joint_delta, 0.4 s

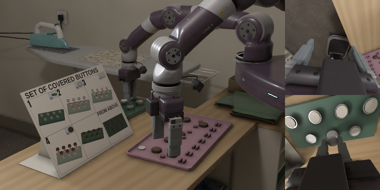R joints 56 80 3 45 0 52 -1, 366 -647 865, -1 1 -100, -82 -57 0, 28. L joints 0 32 29 67 0 52 0, 535 190 1040, 0 0 -100, 0 -100 0, 94. Torso joints 798. Base. Camera 910 1104 1503, -31 -89 -33, -95 33 0

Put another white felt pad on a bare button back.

R499494504508500495501498 B500500500
